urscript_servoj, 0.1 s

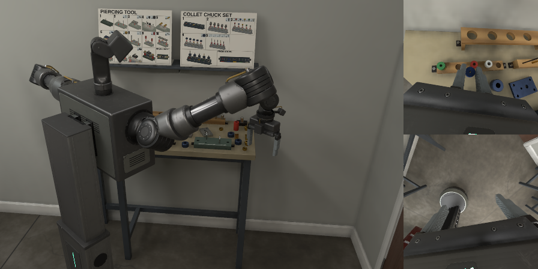R joints -32 131 31 111 -69 28 138, 452 -442 317, 0 0 -100, 0 -100 0, 110. L joints 87 88 -118 95 -20 -21 -69, 487 689 95, 62 27 -74, 39 -92 0, 22. Torso joints 862. Base. Camera -645 -1126 1032, 65 60 -46, 68 -73 1
servoj([-0.5669, 2.2826, 0.5462, 1.9334, -1.2072, 0.4895, 2.4135]) # right
rq_move(0) # right
servoj([1.5226, 1.5343, -2.0662, 1.6548, -0.3489, -0.3723, -1.2097]) # left
rq_move(204) # left
set_torso([0.862])
set_base([0.000, 0.000, 0.0000])

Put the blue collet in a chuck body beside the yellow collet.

servoj([1.5377, 1.5643, -2.0153, 1.8684, -0.4530, -0.5424, -1.1289]) # left
rq_move(255) # left
set_base([0.000, 0.000, 0.0004])
